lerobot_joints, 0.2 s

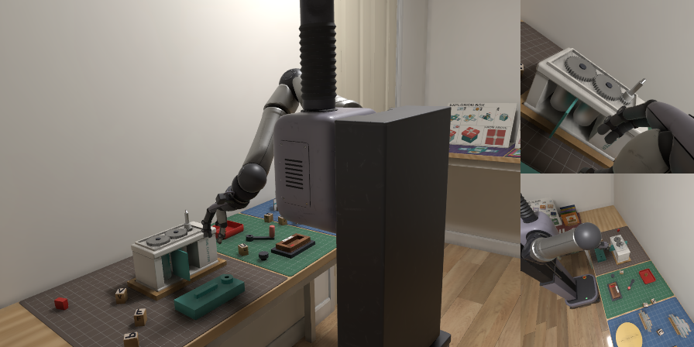R joints 118 22 41 136 32 61 -34, 396 5 141, 7 24 -97, 100 -8 5, 39, tips 12 14 104, 20 65 105, 5 65 106, -8 34 56. Torso joints 831. Base. Camera -437 639 552, 69 -68 -23, -71 -70 -5
{"j1.pos": 118.1, "j2.pos": 22.4, "j3.pos": 40.8, "j4.pos": 136.5, "j5.pos": 31.9, "j6.pos": 60.8, "j7.pos": -34.1, "grip.pos": 48, "thumb_x.pos": 12.4, "thumb_y.pos": 14.0, "thumb_z.pos": 104.3, "index_x.pos": 20.0, "index_y.pos": 65.0, "index_z.pos": 105.2, "middle_x.pos": 5.1, "middle_y.pos": 65.2, "middle_z.pos": 105.7, "ring_x.pos": -8.4, "ring_y.pos": 33.8, "ring_z.pos": 55.6, "t1.pos": 830.7, "forward.pos": 0.0, "left.pos": 0.0, "turn_left.pos": 0.0}

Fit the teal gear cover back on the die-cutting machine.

{"j1.pos": 113.5, "j2.pos": 6.4, "j3.pos": 44.7, "j4.pos": 130.9, "j5.pos": 41.7, "j6.pos": 65.6, "j7.pos": -38.0, "grip.pos": 49, "thumb_x.pos": 12.5, "thumb_y.pos": 13.5, "thumb_z.pos": 104.2, "index_x.pos": 19.8, "index_y.pos": 64.9, "index_z.pos": 105.5, "middle_x.pos": 5.0, "middle_y.pos": 65.5, "middle_z.pos": 105.7, "ring_x.pos": -8.4, "ring_y.pos": 33.8, "ring_z.pos": 55.0, "t1.pos": 830.6, "forward.pos": -0.1, "left.pos": -0.2, "turn_left.pos": 0.0}
